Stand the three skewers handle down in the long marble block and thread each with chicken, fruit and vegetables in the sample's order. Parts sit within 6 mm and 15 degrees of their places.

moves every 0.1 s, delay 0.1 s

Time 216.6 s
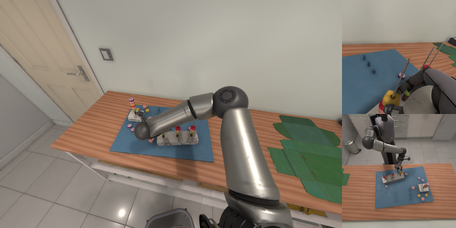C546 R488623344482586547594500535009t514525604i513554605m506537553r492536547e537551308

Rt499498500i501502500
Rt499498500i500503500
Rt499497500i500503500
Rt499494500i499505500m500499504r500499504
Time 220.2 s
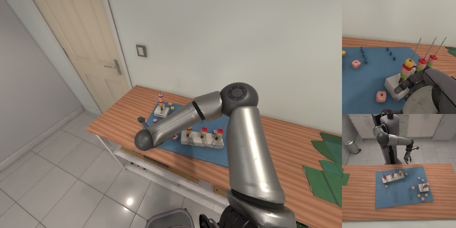C546 R492620332483587547594500534019t513517604i513561605m505536562r492533556e544547306

B500510520
B502503512
B509502521
B516506539
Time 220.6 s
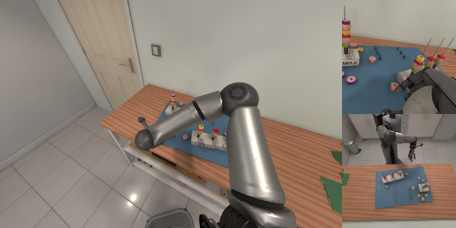C546 R492620332483586547594500534019t513517604i513561605m505536562r492533556e540547308

B522510553
B525512560
B524511559
B520509549
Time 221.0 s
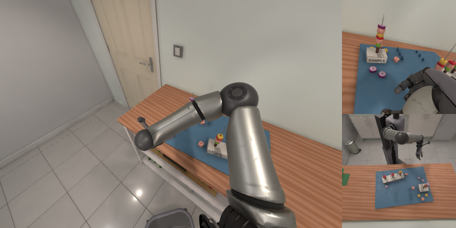C546 R492620331483587547594500534019t513517604i513561605m505536562r492533556e544547304

B514506533
B506502515
hold
hold
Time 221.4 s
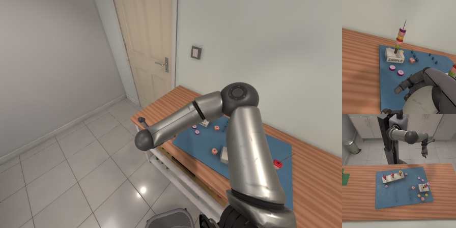C546 R492620332483587547594500534019t513517604i513561605m505536562r492533556e541547306

hold
hold
hold
hold
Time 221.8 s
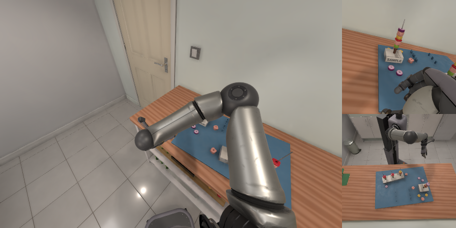C546 R492620332483587547594500534019t513517604i513561605m505536562r492533556e541547306

hold
R510499497t500496500i500504500
R520500496500502500500
R529501495501507500500
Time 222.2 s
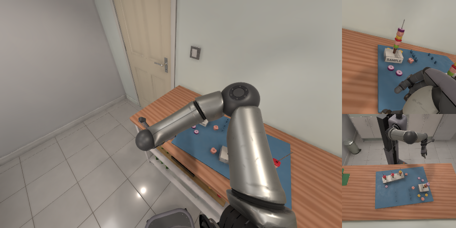C546 R495620331483587547594500534023t513515604i513564605m505536562r492533556e544546306

R532502494502514499500
R534504494502519499500e507494496
R534505493502522499500e504494496
R534507493502523499500
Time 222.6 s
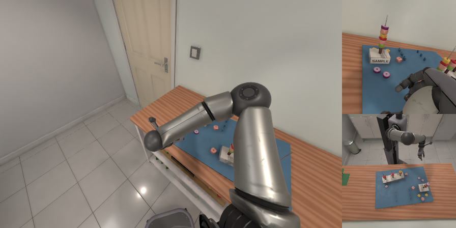C546 R508621329494586552599499512025t513513604i513565605m505537562r492533556e547545305

R534508493503523499500e504498498
R534510493503523499500e501497498
R533512493503523499500
R532513493502523499500
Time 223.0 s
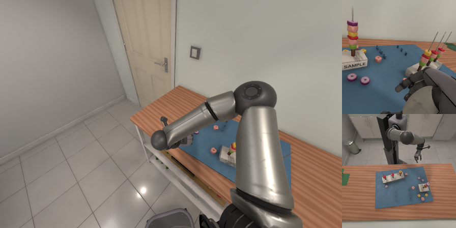C546 R518625328507584554599498489025t513513604i513565605m505537562r492533556e548544304

R532514493502523499500
R533515493502523499500
R533515493502523498500
R532515494502523498500
